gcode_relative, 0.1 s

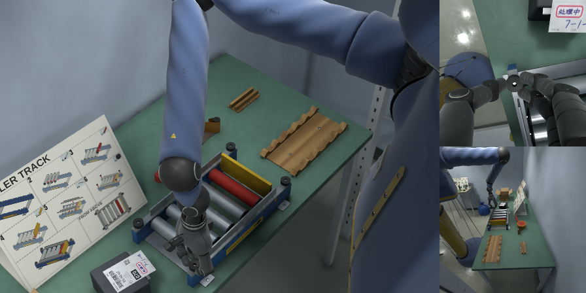R 532 -93 94, 0 -1 -100, 71 -70 1, 19, tips 0 -21 176, 15 21 178, -15 20 178. Base. Camera 296 779 1460, 14 -68 -72, -98 -20 1

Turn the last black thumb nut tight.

G91 G1 X0.1 Y0.3 Z-0.4 A0.1 B-0.2 C-10.6 S3.8
M100 (thumb) 0.0 1.9 -0.6
M100 (index) 0.0 -1.2 -0.4
M100 (middle) 0.0 -1.1 -0.8
